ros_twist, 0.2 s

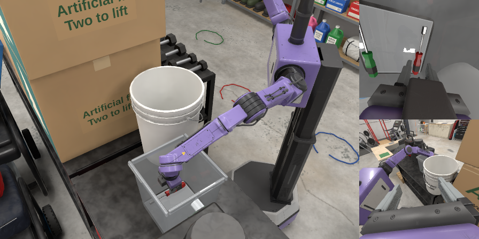R 439 -80 1459, -14 90 -41, 98 19 8, 94. L 504 606 965, 9 -20 -98, 69 -69 21, 38. Camera 331 1334 2045, 13 -71 -69, -98 -18 0

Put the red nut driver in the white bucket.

right_twist: {linear: {x: 0.000, y: 0.000, z: 0.000}, angular: {x: 0.00, y: 0.00, z: 0.00}}
right_gripper: {position: 0.094}
left_twist: {linear: {x: 0.009, y: -0.012, z: -0.089}, angular: {x: 0.00, y: 0.00, z: 0.00}}
left_gripper: {position: 0.038}
